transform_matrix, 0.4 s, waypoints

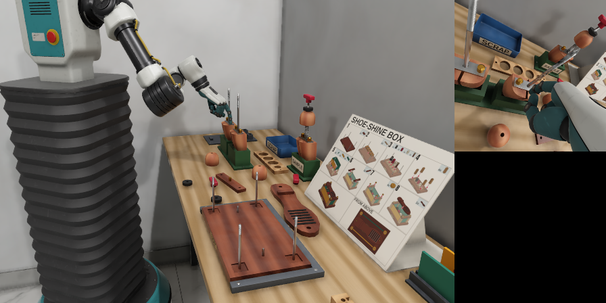R 271 -412 179, -2 11 -99, 24 -96 -11, 0, tips 33 78 95, 29 110 121, 5 41 63, -10 38 59, -22 37 54. Base. Camera -1015 -950 536, 88 33 -33, 35 -94 -1
matrix: 0.970 0.243 -0.022 0.271 0.244 -0.963 0.112 -0.412 0.006 -0.114 -0.993 0.179; gripper: 0.000; thumb: 0.033 0.078 0.095; index: 0.029 0.110 0.121; middle: 0.005 0.041 0.063; ring: -0.010 0.038 0.059; little: -0.022 0.037 0.054
base: 0.000 0.000 0.000

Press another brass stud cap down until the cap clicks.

matrix: 0.852 0.517 -0.077 0.335 0.523 -0.845 0.109 -0.389 -0.009 -0.134 -0.991 0.183; middle: 0.005 0.040 0.064; ring: -0.010 0.037 0.059; little: -0.022 0.038 0.055
